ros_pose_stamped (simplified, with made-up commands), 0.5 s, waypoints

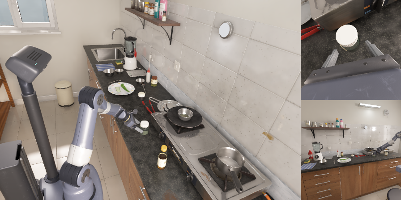R 510 289 59, 70 -11 -71, -15 -99 0, 88. Base. Camera 85 -666 931, 39 76 -53, 91 -41 8
pose: {position: {x: 0.5100, y: 0.2890, z: 0.0588}, orientation: {x: 0.922, y: -0.068, z: 0.381, w: 0.029}}
gripper: {position: 0.0879}
base: {forward: 0.0000, left: 0.0000, turn_left: 0.000}

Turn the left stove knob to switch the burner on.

pose: {position: {x: 0.4952, y: 0.2661, z: 0.1190}, orientation: {x: 0.861, y: -0.196, z: 0.470, w: 0.006}}
gripper: {position: 0.0579}
base: {forward: -0.0001, left: -0.0002, turn_left: 0.000}
